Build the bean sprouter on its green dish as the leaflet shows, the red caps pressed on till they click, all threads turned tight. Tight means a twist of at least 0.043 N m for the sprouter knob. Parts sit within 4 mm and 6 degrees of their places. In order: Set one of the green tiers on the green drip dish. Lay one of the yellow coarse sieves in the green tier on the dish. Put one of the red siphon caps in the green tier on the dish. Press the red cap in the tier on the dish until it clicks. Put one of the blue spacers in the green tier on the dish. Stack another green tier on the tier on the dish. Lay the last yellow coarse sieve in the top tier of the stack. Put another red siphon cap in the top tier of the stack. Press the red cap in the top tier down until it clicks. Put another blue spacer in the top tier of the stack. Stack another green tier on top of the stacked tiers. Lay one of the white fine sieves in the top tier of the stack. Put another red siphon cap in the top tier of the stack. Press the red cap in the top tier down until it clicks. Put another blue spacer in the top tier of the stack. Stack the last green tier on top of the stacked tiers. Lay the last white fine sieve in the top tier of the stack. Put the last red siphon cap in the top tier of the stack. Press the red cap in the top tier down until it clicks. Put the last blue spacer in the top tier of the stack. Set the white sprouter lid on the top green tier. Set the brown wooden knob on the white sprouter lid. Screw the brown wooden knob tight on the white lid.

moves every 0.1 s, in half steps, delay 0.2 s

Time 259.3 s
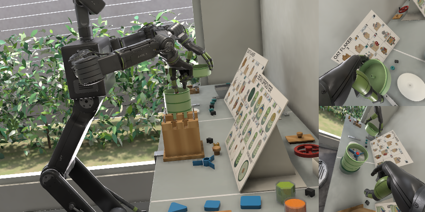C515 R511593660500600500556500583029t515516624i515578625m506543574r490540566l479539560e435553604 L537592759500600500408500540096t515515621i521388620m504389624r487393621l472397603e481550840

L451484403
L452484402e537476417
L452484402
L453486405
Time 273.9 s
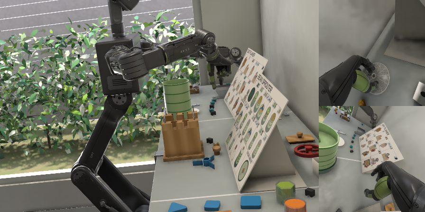C515 R549593659500600500556500583029t515516624i515578625m506543574r490540566l479539560e472554602 L616639810500600500416500555034t515478624i524429625m507429626r490460566l479461560e523579830

hold
Lt500495500i500505500m500505500
hold
Li500505500m500505500
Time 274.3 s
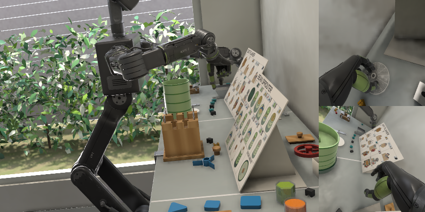C515 R549593659500600500556500583029t515516624i515578625m506543574r490540566l479539560e472554602 L616640811500600500416500555034t515477624i524429625m506429625r490460566l479461560e523579829

Lt500496500i500505500m500505500
Lt500496500i500505500m500505500
Lt500496500i500505500m500505500
Lt500496500i500505500m500505500
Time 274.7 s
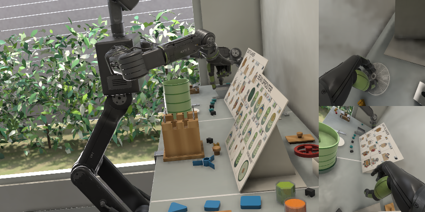C515 R549593659500600500556500583029t515516624i515578625m506543574r490540566l479539560e472554602 L616640811500600500416500555021t515472624i524436625m506436625r490460566l479461560e523579829

Lt500501500i500505500m500499500
Li500505500
Li500506500
Li500506500
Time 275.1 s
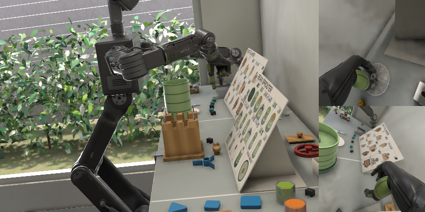C515 R549593659500600500556500583029t515516624i515578625m506543574r490540566l479539560e472554602 L616640811500600500416500555015t515470624i524442626m507439625r490460566l479461560e523579829

Lt500495499i500501499m500502499
Lt501489497i499501498m500505498r500500498l500500498
Lt501483496i499504498m499507498r500500497l500500497
L497498500i498506497m499505498r500500497
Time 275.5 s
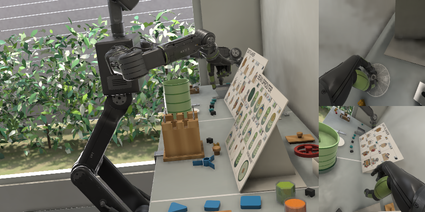C515 R549593659500600500556500583029t515516624i515578625m506543574r490540566l479539560e472554602 L616640811500600500416500555014t515471624i524446626m507439625r490460566l479461560e523579829

L497484500i498508497m500505498r500500497l501500497
L494464501t502490497i498507498r500500497
L487444500t501493498i499505499r500500497l501499498e488466529
L473434502r500500497l500500498
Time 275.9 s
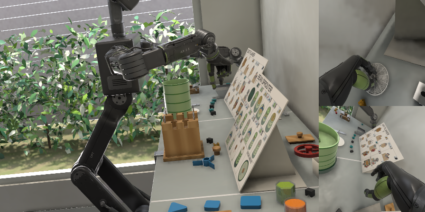C515 R549593659500600500556500583029t515516624i515578625m506543574r490540566l479539560e472554602 L616638810500600500416500555009t515467624i523446625m506440625r490460562l479461556e523579830

L449430503t501492498m499504499l500500498
L428434505t501491498i499505498r500499497l500500498
L416434503t502489497i499506498m500505498l500499498
L414434504t502488496i499506497m500506497
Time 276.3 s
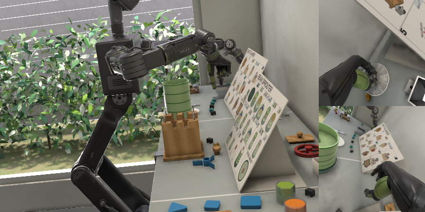C515 R549593659500600500556500583029t515516624i515578625m506543574r490540566l479539560e472554602 L608624811500600500416500555010t515468624i524446625m506441625r490460559l479460553e517571840

L414432504t502487496m500507497r499499499l500499499
L413432501t501486496i498507497l500499499
L415432495t501487496i498507498m500507497r500499499
L417432483r500498499
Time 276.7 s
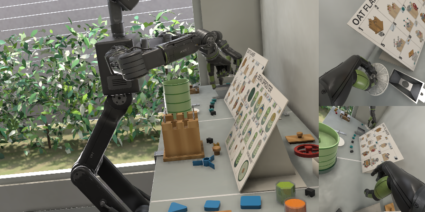C515 R549593659500600500556500583029t515516624i515578625m506543574r490540566l479539560e472554602 L589610812501600500416501555009t515467624i524446625m506441624r490459557l478459551e502565854

L424434464
L433438446
Re500500500 L449448425e508480496
L464458409
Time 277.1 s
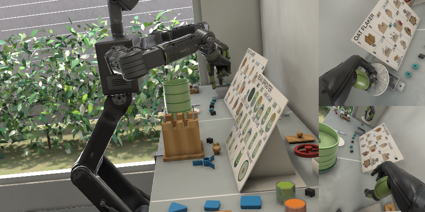C515 R549593659500600500556500583029t515516624i515578625m506543574r490540566l479539560e472554602 L572596806501600500416501555009t515467624i524447625m506441625r490457556l478459551e490561861

L477468399
L487476396
L490478396t501489497i498506498
L491478394t500491498i498505498m499506498
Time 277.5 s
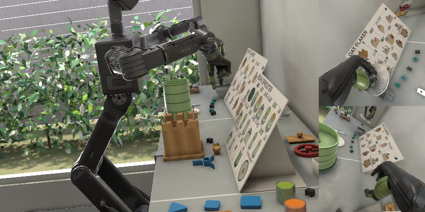C515 R549593659500600500556500583029t515516624i515578625m506543574r490540566l479539560e472554602 L565588786500600500416500555009t515467624i524447625m506441625r490457556l478459551e496557858

L491478394e572478440
L490478396i499505498m500505498e569476434
L492480400500500500500t501490497e564478431
L493482405e558476426
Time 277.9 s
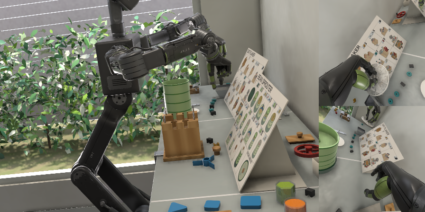C515 R549593659500600500556500583029t515516624i515578625m506543574r490540566l479539560e472554602 L564584763500600500416500555009t515468625i523447625m506442625r490457556l478459551e511554847

L494484427e542482439
L494490452
L494492478
hold
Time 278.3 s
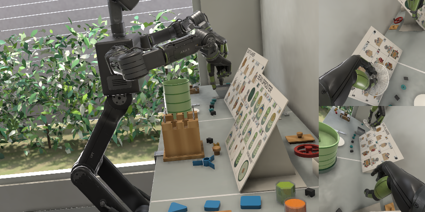C515 R549593659500600500556500583029t515516624i515578625m506543574r490540566l479539560e472554602 L562581744500600500416500555009t515468624i524447625m506441625r490457556l478459551e524549832

hold
hold
hold
hold
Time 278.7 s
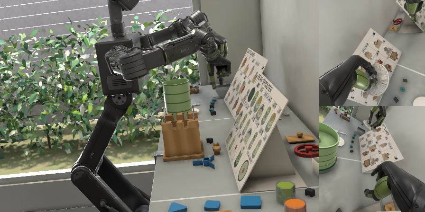C515 R549593659500600500556500583029t515516624i515578625m506543574r490540566l479539560e472554602 L562580742500600500416500555009t515468624i524447625m506441625r490457556l478459551e525548829

B498498500
B490491500
B480481500
L489494494 B470472500
B462466500
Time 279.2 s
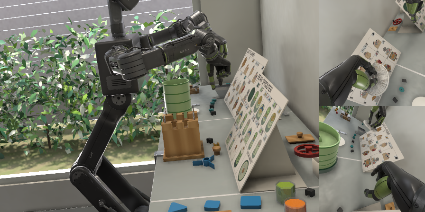C515 R547593658499600500556501583029t515516624i515578625m506543574r490540566l479539560e470554601 L561581741499600499416500555009t515468624i524447625m506441625r490457556l478459551e523548828

B458461501
B456459501
B457461501
B461465500
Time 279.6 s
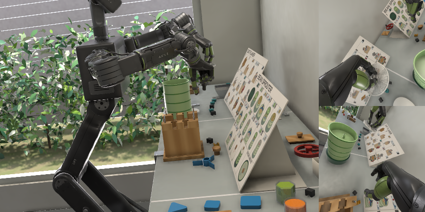C515 R527592642500600500556500583029t515516624i515578625m506543574r490540566l479539560e453554587 L541580725501600500416501555009t515468624i524447625m506441625r490457556l478459551e507548814

L504500508500500500500 B468470500
B477478500
B486487500
Lt502490497i499503499m500506497
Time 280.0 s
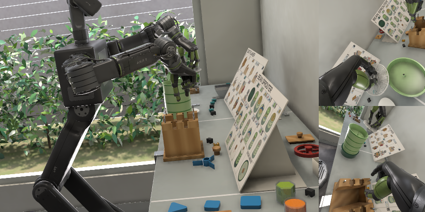C515 R512593629500600500556500583029t515516624i515578625m506543574r490540566l479539560e437554573 L525580712500600500416500555009t515468624i524447625m506441625r490457556l478459551e489549800

L505502506
hold
hold
hold
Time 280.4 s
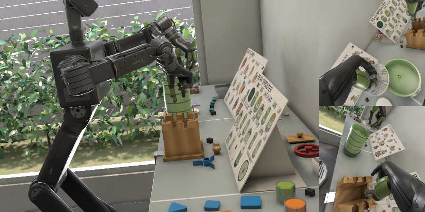C515 R509593627500600500556500583029t515516624i515578625m506543574r490540566l479539560e433554569 L523580710500600500416500555009t516468624i524446625m507442624r490457556l478459551e485549797

hold
hold
hold
hold
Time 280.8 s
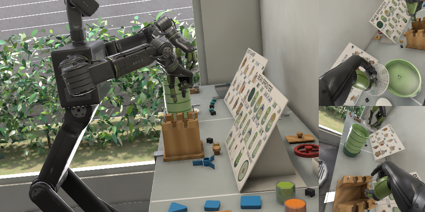C515 R509593626500600500556500583029t515516624i515578625m506543574r490540566l479539560e432554569 L522580709500600500416500555009t516468624i524446625m507442624r490457556l478459551e485548797

hold
R486498479500496500500 L483502489
R471496452500494500500 L464506475
R458496427501490498500 L450508461
